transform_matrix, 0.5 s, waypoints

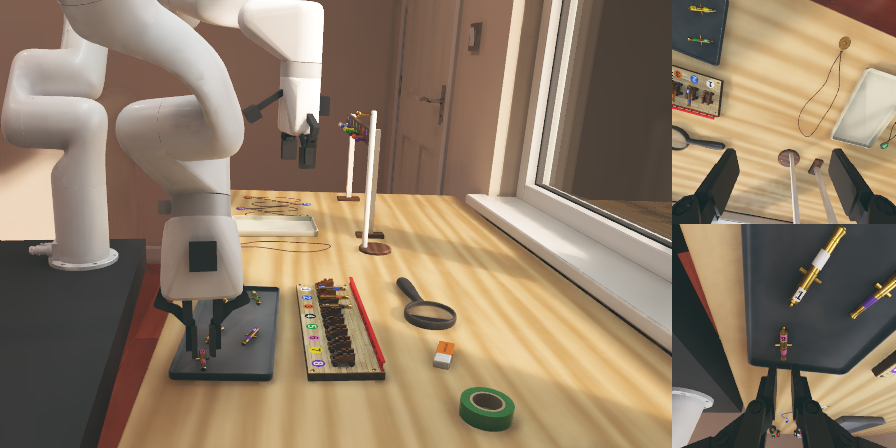R 289 -138 50, 1 -35 -94, 100 3 0, 15. L 467 274 211, 0 0 -100, -21 98 0, 89. Camera 293 -813 392, 22 94 -27, 98 -21 5
right matrix: -0.031 0.999 0.010 0.289 0.938 0.032 -0.346 -0.138 -0.346 -0.001 -0.938 0.050; gripper: 0.015
left matrix: -0.977 -0.211 -0.002 0.467 -0.211 0.977 0.000 0.274 0.001 0.001 -1.000 0.211; gripper: 0.089

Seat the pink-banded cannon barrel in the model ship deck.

right matrix: -0.030 0.999 0.013 0.289 0.944 0.033 -0.329 -0.139 -0.329 0.003 -0.944 0.034
left matrix: -0.977 -0.211 -0.001 0.467 -0.211 0.977 0.000 0.274 0.001 0.001 -1.000 0.211
